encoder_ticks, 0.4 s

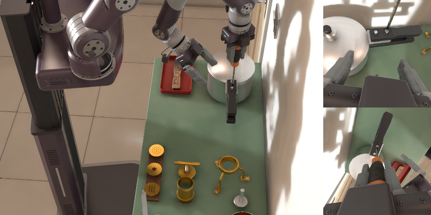R joints -15 39 25 74 0 42 84, 512 -71 302, 0 0 -100, -94 -35 0, 30. L joints -29 69 11 119 1 -66 0, 435 -12 176, 65 -35 -67, -47 -88 -1, 93. Torso joints 969. Base. Camera 185 -1315 1534, 4 65 -76, 100 -9 -2
1880,2489,2332,2893,2047,2522,3005,30,1722,2830,2169,3401,2055,1297,2045,93,969,0,0,2048

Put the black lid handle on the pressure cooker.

1880,2488,2334,2895,2046,2524,2389,21,1722,2830,2169,3401,2055,1297,2045,93,969,0,0,2048
